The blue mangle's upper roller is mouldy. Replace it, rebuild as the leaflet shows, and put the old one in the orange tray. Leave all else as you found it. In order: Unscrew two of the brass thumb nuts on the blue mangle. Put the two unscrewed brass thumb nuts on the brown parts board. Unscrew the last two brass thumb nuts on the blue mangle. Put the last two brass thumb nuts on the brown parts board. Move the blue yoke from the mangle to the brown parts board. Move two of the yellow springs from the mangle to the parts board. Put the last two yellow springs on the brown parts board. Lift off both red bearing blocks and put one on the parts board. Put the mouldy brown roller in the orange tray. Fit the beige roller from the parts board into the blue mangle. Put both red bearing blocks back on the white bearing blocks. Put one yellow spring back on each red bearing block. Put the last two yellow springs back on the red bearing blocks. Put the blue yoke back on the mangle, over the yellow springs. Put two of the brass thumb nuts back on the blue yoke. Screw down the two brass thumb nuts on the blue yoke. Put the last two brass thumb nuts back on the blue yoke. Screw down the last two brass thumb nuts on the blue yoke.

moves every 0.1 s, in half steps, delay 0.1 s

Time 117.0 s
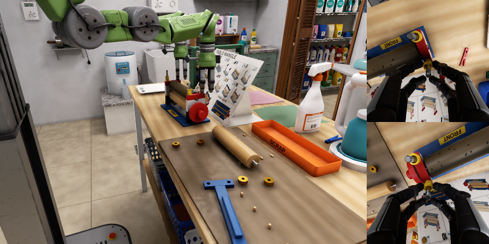C524 R525572498501600500497500600016t518485647i518517647m482512647r482488647e468507444 L499572555500600500497500600016t519515647i518483647m482490647r482510647e431512518

Rm500494500r500506500 Lt500497499i500503499m500503499r500497499
Lt500491497i500511496m500509495r500491495
Rr500502500 Lt500487494i500518493m500516491r500484491
Rt500506498i500491497m500493496r500507496 Lt500485493i500519492m500518490r500482490
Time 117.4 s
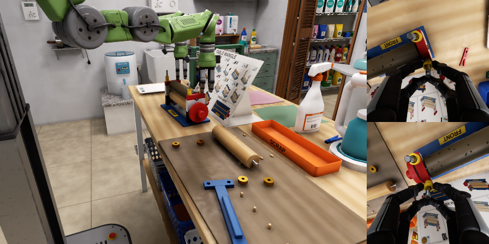C524 R525572498501600500497500600016t518486646i518518647m482507647r482493647e468507444 L499572556500600500497500600012t519513647i518485646m482494646r482506646e431512518

Rt500511496i500484494m500485492r500515492 Li500519492
R499494496t500514494i500479491m500481489r500519489 L499494496t500486494
R499476496i500481492 L499476496
R497456497e505486502 L497454497
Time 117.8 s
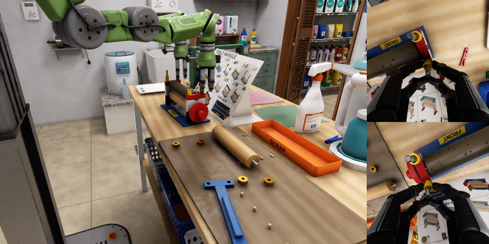C524 R525571498501600500497500600011t518488646i518515646m482505646r482495646e468507444 L499571556500600500497500600011t519512646i518485646m482495645r482505645e431512518

R497440497 L497438497
R497434497 L497432497
R499432496 L499430496
R498432494 L500434494
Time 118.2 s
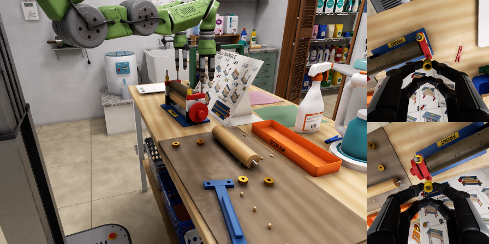C524 R525559498501600500497500600011t518488646i518515646m482505646r482495645e468503444 L499558556501600500497500600011t519512646i518485646m482495645r482505645e431506518

R496448476 L500450475
R493468451 L500468451
R490490423 L500486422
R488502400 L501498400
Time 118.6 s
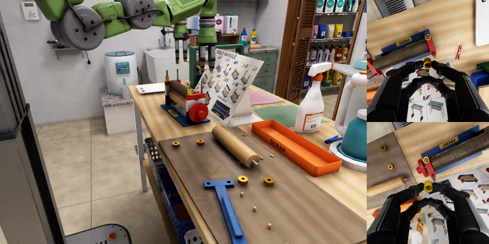C524 R524549492501600500497500600011t518488646i518515646m482505646r482495645e467498441 L499549549501600500497500600011t519512646i518485646m482495645r482505645e430501516

R485508391 L501506389
R485508391 L503508389
R487508390e472532444 L504508391e498508477
R488510394e487520470 L503508393e497512461
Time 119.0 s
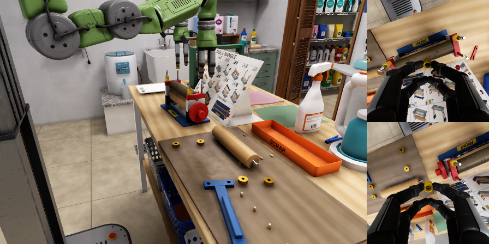C524 R521551469501600501497499600011t518488646i518515646m482505646r482495645e459503427 L500551526501600501497499600011t519512646i518485646m482495645r482505645e427505506

R488510394 L501508394
R486508393 L501508396
R483510391 L501508394498500501500
R486510393 L501508394
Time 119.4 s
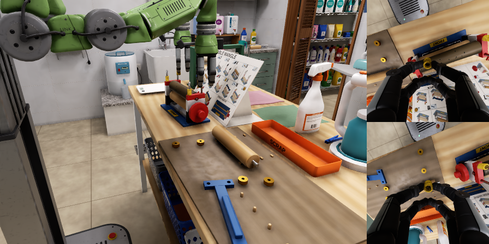C524 R519552447501600501497499600011t518488646i518515646m482505646r482495645e452509416 L501553503500600501497499600011t519512646i518485646m482495645r482505645e426508497

R486520395 L501514396
R486532401 L503528401
R487556415 L502552416
R491574431 L501572430
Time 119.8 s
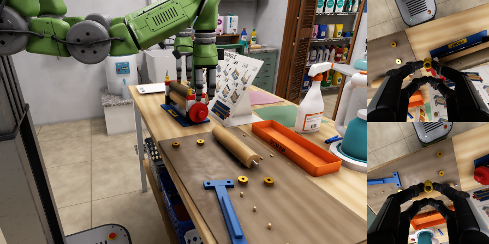C524 R517558425501600501497499600011t518488646i518515646m482505646r482495645e445515407 L502558481500600501497499600011t519512646i518485646m482495645r482505645e427511489

R493586443e490528491 L499586443e500540481
R492590448 L498590448
R490590448 L499590449
R488590449 L499590449
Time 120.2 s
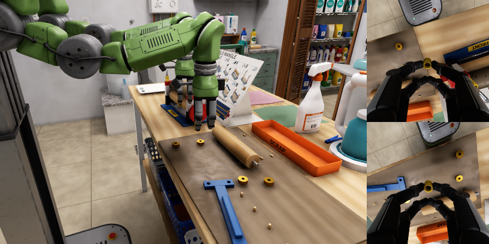C524 R516577412500600501497499600011t518488646i518515646m482505646r482495645e440523404 L503576468499600501497499600011t519512646i518485646m482495645r482505645e428519484

R491586450 L499586449
R492578454 L500580453
R494560466 L501562466
R496544476 L499544479
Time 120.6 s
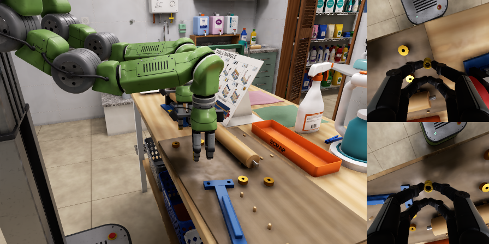C524 R514595402500600501497499600011t518488646i518515646m482505646r482495645e437531402 L503594457499600501497499600011t519512646i518485646m482495645r482505645e429526480

R496532489 L499534492
R496528499 L497530499
R497524503 L496524501
R498518501 L496518501
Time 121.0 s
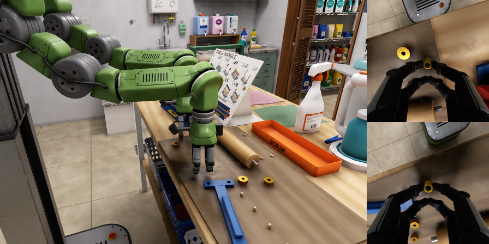C524 R514602400500600500497500600011t518488646i518515646m482505646r482495645e437534401 L503602455500600500497500600011t519512646i518485646m482495645r482505645e430529478

R498510501500498500500 L499510503
Rt500510496i500486495m500487494r500514494 Lt500490496i500514495m500513494r500487494
Rt500503499i500495499m500495498r500505498 Lt500497499i500505499m500505498r500495498
Rt500499500i500501500m500501500r500499500 Lt500501500i500499500m500499500r500501500
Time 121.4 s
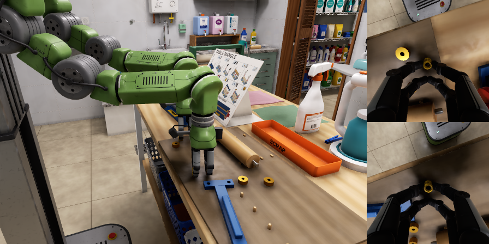C524 R514604400500600501497499600011t518488646i518515646m482505646r482495646e437535401 L503603455500600500497500600011t519512646i518485646m482494645r482505645e431529478

Rt500498500i500501500m500501500 Lt500501500i500499500m500499500r500501500
Rt500498500i500502500m500502500r500498500 Lt500502500i500498500m500498500r500502500
Rt500498500i500502500m500502500r500498500 L496500501t500502500i500498500m500498500r500502500
Rt500495500i500506500m500507500r500493500 Lt500506500i500495500m500493500r500507500
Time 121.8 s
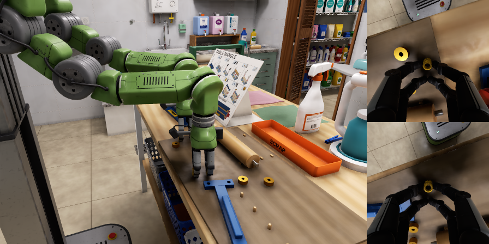C524 R514604400500600500497500600016t518485646i518517646m482508646r482492646e437535401 L503604455500600500497500600016t519515647i518483646m482492646r482508646e431530479

Rt500493500i500507500m500512500r500488500 Lt500507500i500493500m500488500r500512500
Rt500495500i500505500m500511500r500488500 Lt500505500i500495500m500489501r500511501
Ri500501500m500508500 Li500499500m500492501r500508501
Ri500498500 Li500502500
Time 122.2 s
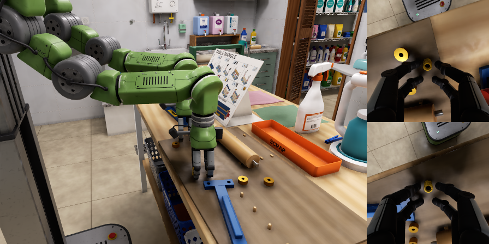C524 R514604400500600500497500600028t518479646i518523646m482518646r482482646e437535401 L503604455500600500497500600028t519521647i518477646m482482646r482518646e430530479

Lm500498500r500502500
hold
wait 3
R497498503 L497500503
Re496538499
